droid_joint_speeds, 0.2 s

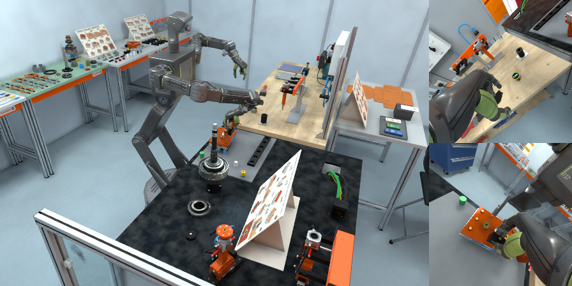R joints 92 22 -105 65 120 -108 -139, 468 -175 980, 0 -5 -100, -100 -5 0, 15, tips 15 32 124, 23 62 125, 6 62 125, -10 43 56, -22 42 51. L joints 82 113 -76 134 89 -56 14, 317 398 1067, 0 0 -100, -99 17 0, 34, tips 15 -13 124, 15 -80 125, 6 -43 74, -10 -40 66, -21 -39 60. Torso joints 469. Base. Camera 940 -1587 1834, -31 78 -54, 92 39 3

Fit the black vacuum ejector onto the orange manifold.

[-0.05, 0.01, 0.00, 0.02, -0.04, 0.07, 0.05, 1.00, 0.000, 0.000, 0.000, 0.000, 0.000, 0.000, 0.000, 0.000, 0.000, 0.000, 0.000, 0.000, 0.000, 0.000, 0.000, 0.00, 0.00, 0.00, 0.00, 0.00, 0.00, 0.00, 0.65, 0.000, 0.000, 0.000, 0.000, 0.000, 0.000, 0.000, 0.000, 0.000, 0.000, 0.000, 0.000, 0.000, 0.000, 0.000, 0.000, 0.000, 0.000, 0.00]
